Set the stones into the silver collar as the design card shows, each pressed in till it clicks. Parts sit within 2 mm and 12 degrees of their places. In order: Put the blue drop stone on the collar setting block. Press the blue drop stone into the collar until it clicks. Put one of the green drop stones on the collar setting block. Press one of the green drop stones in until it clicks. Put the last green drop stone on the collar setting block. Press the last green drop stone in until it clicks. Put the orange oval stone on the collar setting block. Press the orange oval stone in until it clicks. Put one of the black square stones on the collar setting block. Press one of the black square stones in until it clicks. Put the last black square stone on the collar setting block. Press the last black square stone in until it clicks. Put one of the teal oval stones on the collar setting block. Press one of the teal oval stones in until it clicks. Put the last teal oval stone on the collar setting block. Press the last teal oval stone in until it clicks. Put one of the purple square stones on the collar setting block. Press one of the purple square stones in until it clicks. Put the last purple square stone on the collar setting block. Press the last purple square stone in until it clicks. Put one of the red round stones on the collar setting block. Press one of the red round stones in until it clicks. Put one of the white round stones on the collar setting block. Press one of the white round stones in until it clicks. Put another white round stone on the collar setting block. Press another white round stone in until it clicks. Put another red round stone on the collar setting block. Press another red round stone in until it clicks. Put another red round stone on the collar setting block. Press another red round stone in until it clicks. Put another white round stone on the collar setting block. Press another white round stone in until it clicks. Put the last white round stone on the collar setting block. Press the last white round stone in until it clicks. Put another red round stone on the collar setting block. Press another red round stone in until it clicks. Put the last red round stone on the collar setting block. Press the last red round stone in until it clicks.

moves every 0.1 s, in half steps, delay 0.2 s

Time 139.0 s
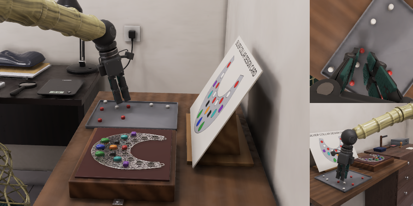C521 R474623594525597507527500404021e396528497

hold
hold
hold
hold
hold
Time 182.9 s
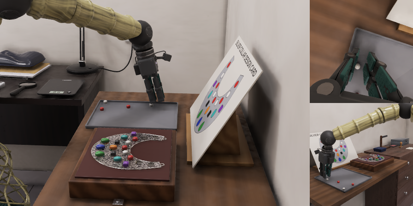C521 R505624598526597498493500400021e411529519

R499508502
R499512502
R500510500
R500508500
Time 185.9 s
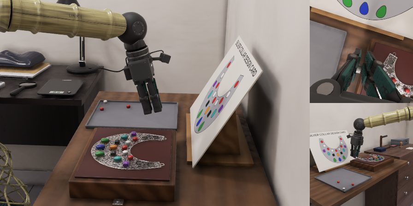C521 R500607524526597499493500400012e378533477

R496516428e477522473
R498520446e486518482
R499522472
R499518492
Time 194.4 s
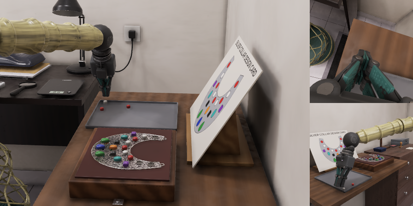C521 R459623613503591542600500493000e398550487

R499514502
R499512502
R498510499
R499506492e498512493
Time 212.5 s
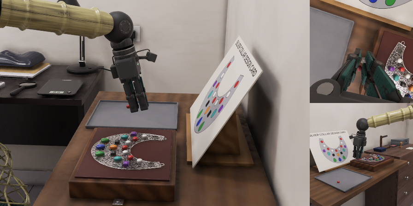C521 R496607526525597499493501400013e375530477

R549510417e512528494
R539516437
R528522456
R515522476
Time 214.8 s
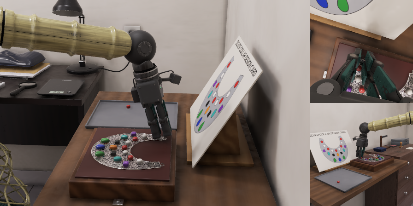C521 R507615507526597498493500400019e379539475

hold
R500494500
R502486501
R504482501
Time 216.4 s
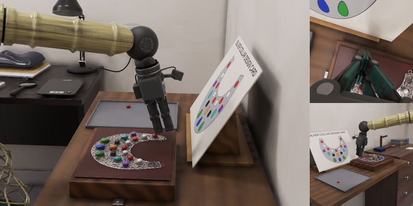C521 R508613507526597498493500400000e380538476

R500512500
R502516501
R502518501
R500518500
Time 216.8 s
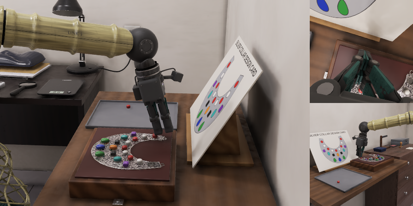C521 R508614507526597498493500400000e380539475

hold
hold
R500504500
R499488504
R492470531
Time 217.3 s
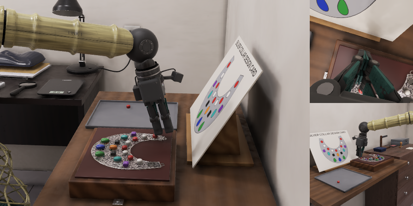C521 R508614507526597498493500400000e380539475

R482458564498500499521e496472512
R472464599e500468517
R467482618e508468523
R467494625e515468531
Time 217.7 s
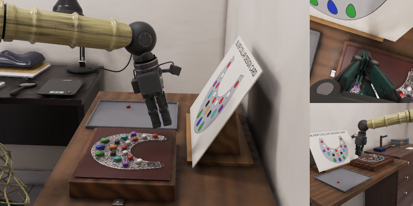C521 R505608516526596498493500400014e379533478

R467500625e520470537
R464506625e523472539
R464510625e528474543
R466514624e531474548
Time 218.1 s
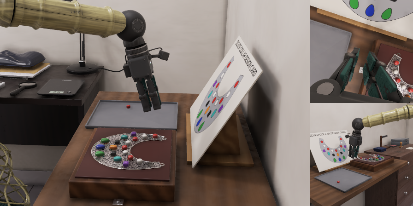C521 R498607542526596497493499400021e383527485

R466518627e535476553
R467522625e537480557
R467528618e539486559
R470534605e537490555
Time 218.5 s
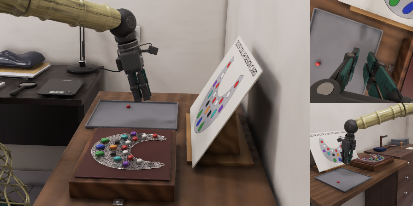C521 R491610569526596497493499400021e390521497

R476536587e534496548
R484538562e530504537
R486538542e524508525
R493530522
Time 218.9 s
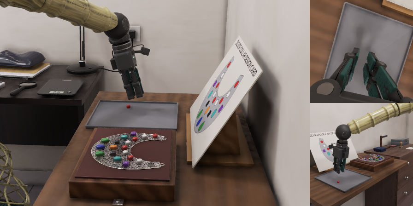C521 R485617590526596498493499400021e398520508

R497520510
hold
hold
R500500500
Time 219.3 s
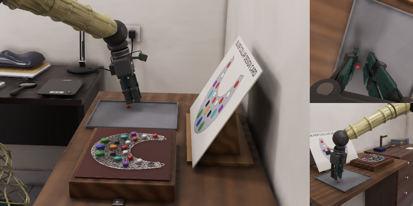C521 R484623595526597498493500400021e400521510

hold
hold
R499504502
R500510503
R500514503
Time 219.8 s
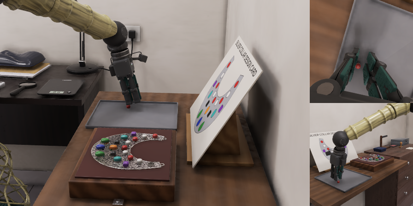C521 R484623595526597498493500400021e400521510

R499514502
R499510502
R500506500
R500504500
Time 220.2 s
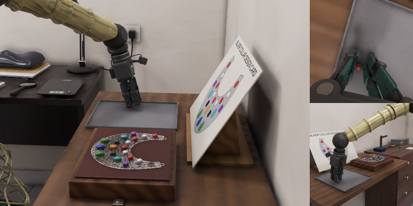C521 R484626595526596498493500400021e401522511

hold
R500502500500500500487
hold
R500500500
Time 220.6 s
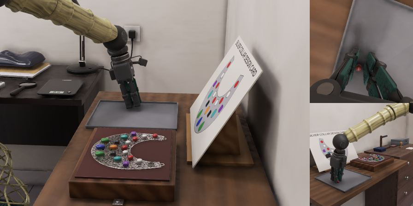C521 R484627595526597498493500400021e402522511

hold
hold
hold
R500486500e496500495
R500470493e488496489
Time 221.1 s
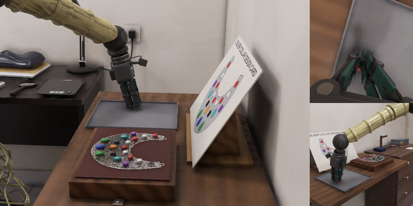C521 R484627595526597498493500400013e402522511

R505454464e474492471
R511448431e461492451
R518452399e452500434
R520460378e446510428
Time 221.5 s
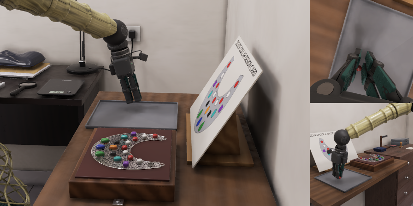C521 R485619588526596498493500400012e396521505

R521468371e446516428
R522474369e450520433
R523480368e454522438
R522484367e457524443
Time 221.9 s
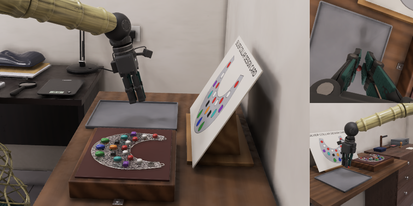C521 R490611560526596499493500400012e385524489

R522486367e459526447
R522488367e463528453
R522492369e467526461
R523492368e472526464
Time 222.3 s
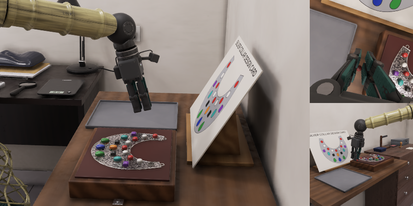C521 R494608531526597499493500400012e376530477

R522494367e477528468
R523496365e483530472
R523502368e487530478
R522504372e491528481
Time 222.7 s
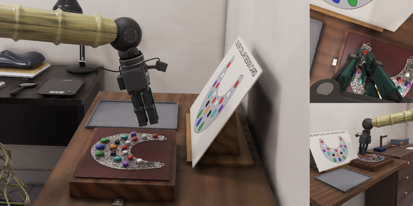C521 R499607499526597499493500400012e370536470

R519506384e496526485
R515510402e503524490
R513516425e505522494
R512518447
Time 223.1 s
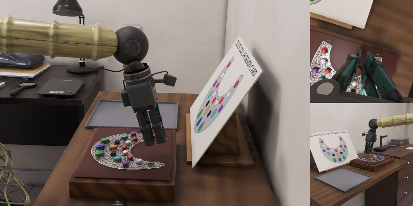C521 R503609477526597498493500400012e369542467

R506518472
R502514491500500500500
R500508500
hold
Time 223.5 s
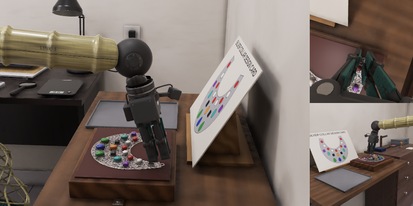C521 R504613469526597498493500400013e370545466

R500500503
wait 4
R500498503
hold
hold
hold
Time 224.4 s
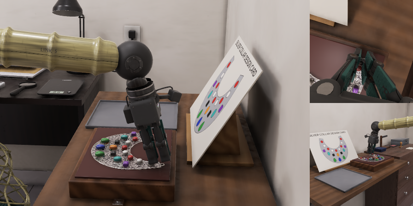C521 R504614469525597498493500400012e371545466

R499502502
R497504500
R497506500
R499504502
R500504503
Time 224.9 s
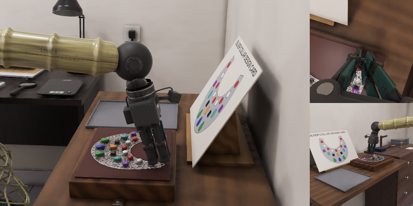C521 R504615469526597498493500400012e370546466

R499504502
hold
hold
R499502502500500500510
R499502502500500500506
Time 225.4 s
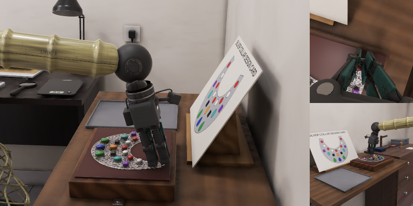C521 R504615469526597498493500400012e370546466

hold
R502498501
R502496501
R502488501
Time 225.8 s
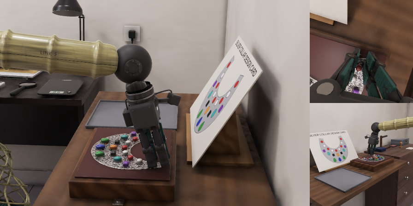C521 R504616469526597498493500400019e370546466

R502482501
R504482501
R506488502
hold
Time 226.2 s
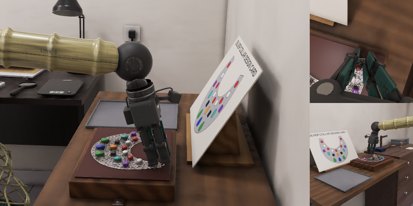C521 R504613469526597498493500400019e371545466

hold
R499498502500500500481
hold
R502498501
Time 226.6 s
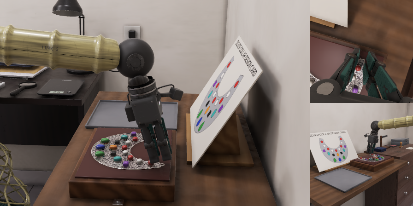C521 R505612469526597498493500400019e371545467

hold
R500500503
R499504502
R499508502
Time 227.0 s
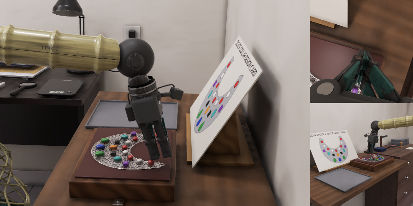C521 R505612469526597498493500400000e371545467

R499512502
R499512502
R500514500
R500518500
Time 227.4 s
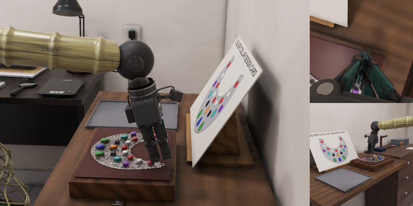C521 R505613469526597498493500400000e371545467

hold
hold
hold
R499504502e496508495
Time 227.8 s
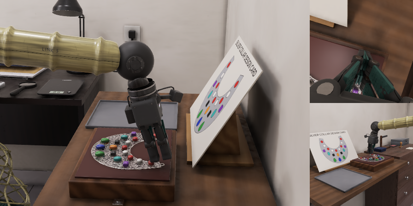C521 R505614469526597498493500400000e372545467

R498490503
R491462506
R478432509500500500540
R459418519500500500540e462466491
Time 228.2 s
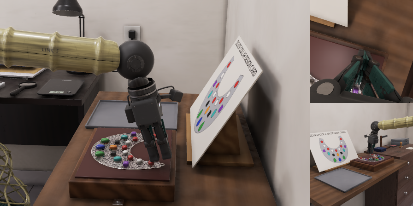C521 R504611469525597498493500400000e370544466

R443424527499500504540e452468487
R430436530500500507540e448470486
R422446534502500511540e448474486
R414456539500500513540e446478485
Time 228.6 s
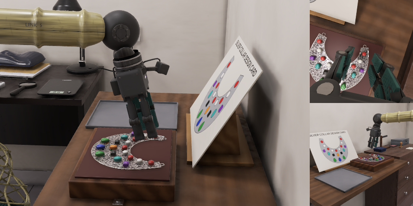C521 R493595474524597498493500400056e360537464

R410464541502500514531e446480485
R407474541502500514500e446486485
R409478542502500514500e450490487
R417484538501500516500e458494489
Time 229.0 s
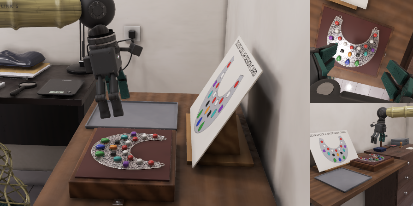C521 R472587484515599499493500400112e348533460

R429490532501500516500e470494493
R445494527501500516500e482496497
R457496521502500514500
R472500514503500512500
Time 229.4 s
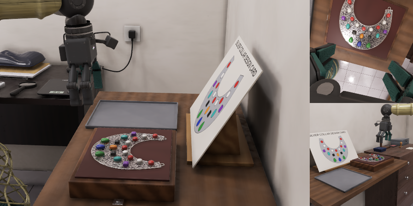C521 R459585490507600499493499400112e340532459

R481500509501500508500
R491500506501500506500
hold
hold
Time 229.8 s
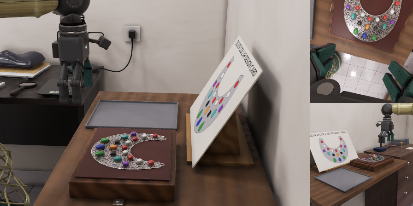C521 R454585492501600500493500400112e339532459

hold
hold
hold
hold
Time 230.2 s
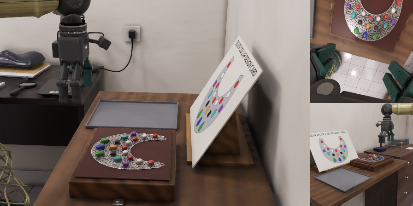C521 R454585492500600500493500400112e340531459

hold
hold
hold
hold
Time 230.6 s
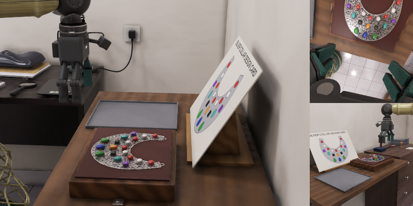C521 R454585492500600500493500400112e340531459

hold
hold
hold
hold
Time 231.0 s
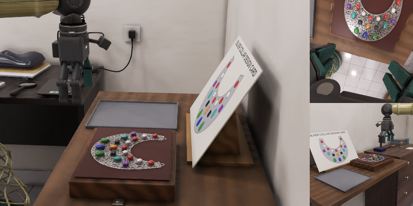C521 R454585492500600500493500400112e340531459

done
